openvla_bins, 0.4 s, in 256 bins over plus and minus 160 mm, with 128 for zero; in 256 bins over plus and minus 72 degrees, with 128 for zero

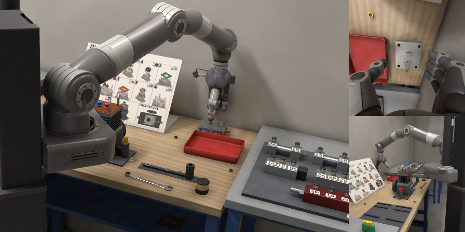R 158 -23 1945, -9 92 37, 25 -34 91, 102, tips 0 -64 176, 30 62 178, 0 62 178, -30 62 178. Base. Camera 1596, 9 -92 -39

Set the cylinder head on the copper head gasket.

130 134 133 128 129 129 172 128 128 128 128 128 128 128 128 128 128 128 128 128 128 128
